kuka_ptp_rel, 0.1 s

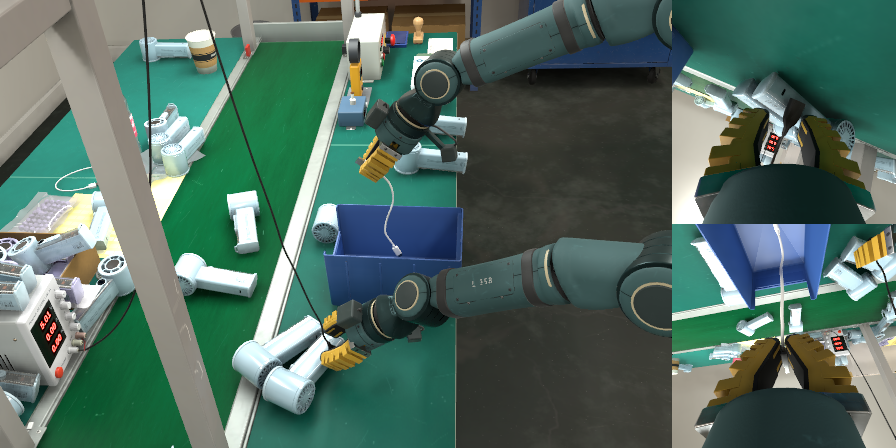R joints -3 44 -22 71 6 28 -17, 764 -318 1010, 58 -1 -82, 2 100 0, 3. L joints -27 91 -23 42 -45 13 78, 818 -112 803, 75 -11 -65, -7 97 -25, 34. Torso joints 71. Camera 639 628 1629, 16 -78 -61, -99 -14 -8

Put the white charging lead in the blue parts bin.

R: PTP_REL {A1 0.52, A2 1.42, A3 0.03, A4 -0.14, A5 -0.09, A6 -0.42, A7 0.01}
R: GRIP(0.3)
L: PTP_REL {A1 -3.35, A2 -2.17, A3 -4.07, A4 6.05, A5 0.42, A6 -3.01, A7 3.67}
L: GRIP(37.1)
